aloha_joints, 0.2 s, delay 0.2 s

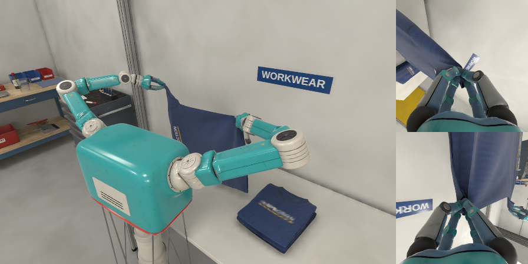R joints 113 91 -109 127 45 -10 15, 502 -217 487, 72 61 -33, -33 72 61, 1, tips 0 -4 123, 7 0 128, 0 10 126, -6 0 127. L joints 120 99 -103 114 -58 23 67, 513 282 584, 74 -59 -34, 67 69 27, 0, tips 0 3 123, 7 0 125, 0 -10 126, -7 0 126. Torso joints 559. Base. Camera -490 -671 1014, 71 51 -48, 56 -83 -4
[2.100, 1.720, -1.799, 1.994, -1.019, 0.405, 1.170, 0.00, 0.000, 0.003, 0.123, 0.007, 0.000, 0.125, 0.000, -0.010, 0.126, -0.007, 0.000, 0.126, 1.970, 1.597, -1.905, 2.213, 0.784, -0.179, 0.267, 0.00, 0.000, -0.004, 0.123, 0.007, 0.000, 0.128, 0.000, 0.010, 0.126, -0.006, 0.000, 0.127, 0.559, 0.000, 0.000, 0.000]

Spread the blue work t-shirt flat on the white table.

[2.011, 1.853, -1.766, 2.129, -0.808, 0.485, 1.008, 0.00, 0.000, -0.021, 0.105, -0.028, 0.000, 0.094, 0.000, 0.029, 0.094, 0.031, 0.000, 0.094, 2.145, 1.658, -2.228, 2.319, 0.883, -0.035, 0.073, 0.00, 0.000, 0.019, 0.105, -0.035, 0.000, 0.094, 0.000, -0.028, 0.093, 0.034, 0.000, 0.094, 0.559, 0.000, 0.000, 0.000]
